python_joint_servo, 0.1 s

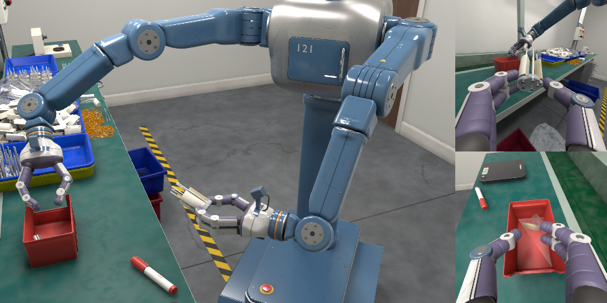R joints 98 38 36 56 -61 -18, 722 -470 100, 60 52 -61, 65 -76 -1, 30, tips 0 -24 146, 12 23 147, -12 23 146. L joints 90 -11 50 99 -83 -52, 622 -118 111, 0 -100 0, -100 0 0, 35, tips 0 26 145, 12 -27 147, -12 -25 147. Torso joints 670. Camera 1336 231 668, -81 -34 -47, -39 92 0
right.servo_j([1.711, 0.661, 0.635, 0.972, -1.072, -0.312])
right.gripper.move(0.030)
right.move_thumb(0.000, -0.024, 0.146)
right.move_index(0.012, 0.023, 0.147)
right.move_middle(-0.012, 0.023, 0.146)
left.servo_j([1.563, -0.200, 0.874, 1.722, -1.444, -0.907])
left.gripper.move(0.035)
left.move_thumb(0.000, 0.026, 0.145)
left.move_index(0.012, -0.027, 0.147)
left.move_middle(-0.012, -0.025, 0.147)
torso.move(0.670)

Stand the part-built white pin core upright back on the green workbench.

right.servo_j([1.711, 0.661, 0.636, 0.972, -1.072, -0.313])
left.gripper.move(0.020)
left.move_thumb(0.000, 0.019, 0.144)
left.move_index(0.012, -0.021, 0.146)
left.move_middle(-0.012, -0.021, 0.146)
